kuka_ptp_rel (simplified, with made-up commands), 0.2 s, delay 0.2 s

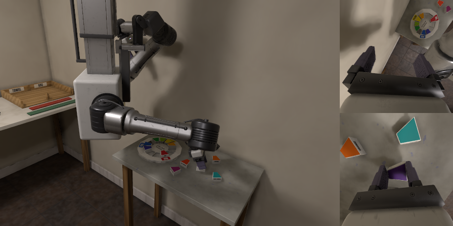R joints 91 24 -120 111 -124 71 -63, 491 -101 833, 37 -12 -92, -32 -95 0, 44. L joints 134 -14 43 136 40 112 -164, 130 374 1297, 50 -4 -87, -39 -90 -18, 94. Torso joints 463. Base. Camera 181 -1030 1534, 12 91 -41, 99 -11 5

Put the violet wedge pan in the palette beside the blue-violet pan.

R: PTP_REL {A1 0.21, A2 -2.80, A3 2.14, A4 4.31, A5 2.26, A6 5.75, A7 8.50}
R: GRIP(33.9)
